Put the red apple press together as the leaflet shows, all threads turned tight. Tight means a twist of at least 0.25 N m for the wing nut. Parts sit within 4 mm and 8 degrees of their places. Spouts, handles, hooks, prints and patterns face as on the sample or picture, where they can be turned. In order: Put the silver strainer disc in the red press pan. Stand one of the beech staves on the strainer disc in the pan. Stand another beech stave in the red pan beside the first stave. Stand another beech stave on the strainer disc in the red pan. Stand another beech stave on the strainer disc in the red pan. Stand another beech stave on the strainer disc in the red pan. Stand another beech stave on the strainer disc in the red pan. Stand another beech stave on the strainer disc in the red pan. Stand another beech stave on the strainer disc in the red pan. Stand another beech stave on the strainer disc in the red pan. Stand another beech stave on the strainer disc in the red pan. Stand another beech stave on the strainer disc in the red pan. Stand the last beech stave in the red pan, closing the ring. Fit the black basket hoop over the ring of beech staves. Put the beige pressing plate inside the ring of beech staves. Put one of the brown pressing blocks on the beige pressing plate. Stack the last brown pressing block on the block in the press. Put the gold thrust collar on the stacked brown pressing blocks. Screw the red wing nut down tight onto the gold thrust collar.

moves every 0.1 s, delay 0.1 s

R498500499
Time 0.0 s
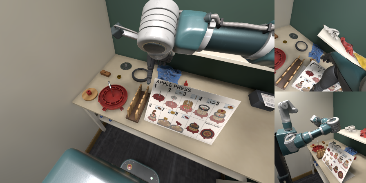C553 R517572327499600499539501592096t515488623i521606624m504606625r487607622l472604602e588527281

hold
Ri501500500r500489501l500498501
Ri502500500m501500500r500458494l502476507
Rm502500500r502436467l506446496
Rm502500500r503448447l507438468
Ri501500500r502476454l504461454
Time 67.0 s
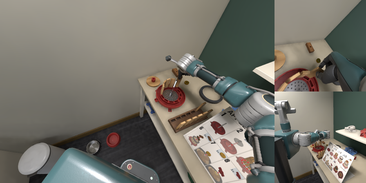C553 R575633378501600502562498579000t515538624i516557625m507545563r490543555l478542551e591570281

R495502495502501499500
R495503494502502499500
R496503495501502499500
R496504496
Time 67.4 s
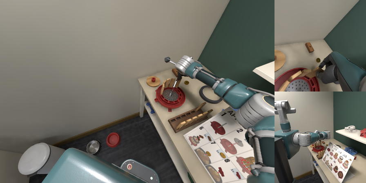C553 R573634377502600504563495577000t515538624i516557625m507545563r490543555l478542551e592571280

R497505498
R499506499
R499508499
R499509499
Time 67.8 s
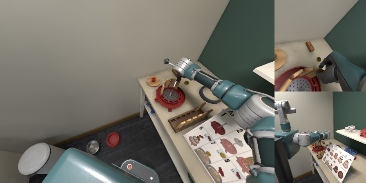C553 R573636376502600504563496577000t515538624i516557625m507545563r490543555l478542551e591572280

R499510499
R499509499
R498508499
R498504500
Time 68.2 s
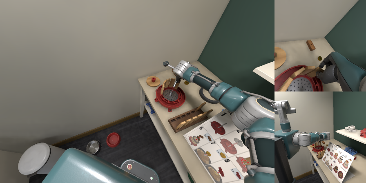C553 R573640376502600504563496577000t515538624i516557625m507545563r490543555l478542551e591574280

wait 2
R499500499t501507498i501493498
Rt500499500i500499500
R499499499i500501500
Rt500498500i500502500
R499498499t500498500i500502500
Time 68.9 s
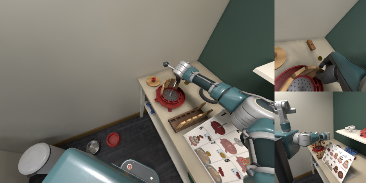C553 R573641376502600504563496577001t515536624i516559626m507545563r490543555l478542551e590575280

R499495499t500498500i499503500
R499487499t500491500i499508500m500498503r500498504l500499503
R499480498500499500500t500490500i499509500m500498505e504488501
R502481494499496500500m500499507r500498507l501498506
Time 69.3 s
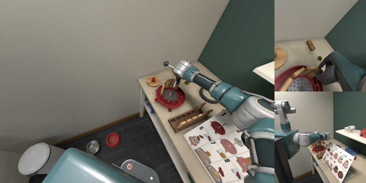C553 R573639376502600504563496577005t515533624i515562626m507544563r490543556l478542551e591574280

R507487489499493501500t500495500r500500504l500499503
R512492482498488502500r500500503l500500503
R517494477497484502500m500500502r500500502l500500502
R519495474497482502500m500500502r500500502
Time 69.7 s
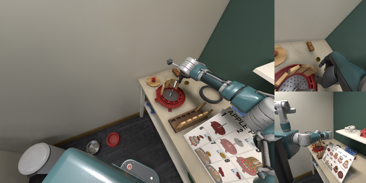C553 R577633371501600502553498585017t515524624i515570626m507543570r490541562l478540557e601569272

R519496473496481502500r500500502
R519496472496480502500m499500502r500500502l501500501
R519497473496480501500m499500502e521490472
R520498473496481501500r500499501
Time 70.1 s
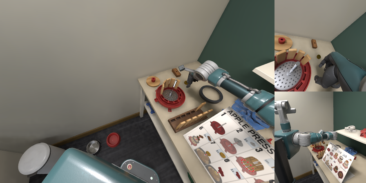C553 R584631362498600497531503595017t515524624i515570626m507543572r490541565l478540558e609568263

R519500473496481501500m500501502r500499501l500499501
R519503472496481501500
R519505473496480500500
R519508474496480500500
